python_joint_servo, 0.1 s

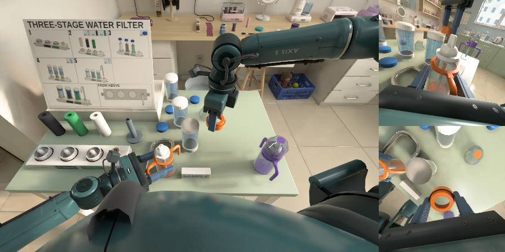R joints 102 52 -109 116 -86 79 16, 403 -211 140, -2 0 -100, 72 -70 -1, 56. L joints 32 43 -75 109 138 -12 83, 363 -34 59, 22 -96 -17, -97 -23 1, 57. Torso joints 414. Base. Head -19 50. Camera 102 -25 518, 61 -21 -76, -32 -95 0
right.servo_j([1.785, 0.907, -1.901, 2.023, -1.509, 1.381, 0.288])
right.gripper.move(0.056)
left.servo_j([0.556, 0.744, -1.305, 1.898, 2.400, -0.205, 1.457])
left.gripper.move(0.057)
torso.move(0.414)
base.move(0.000, 0.000, 0.000)
head.move(-0.325, 0.868)

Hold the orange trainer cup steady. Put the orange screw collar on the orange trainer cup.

right.servo_j([1.818, 0.858, -1.870, 2.030, -1.461, 1.424, 0.176])
right.gripper.move(0.047)
left.gripper.move(0.047)
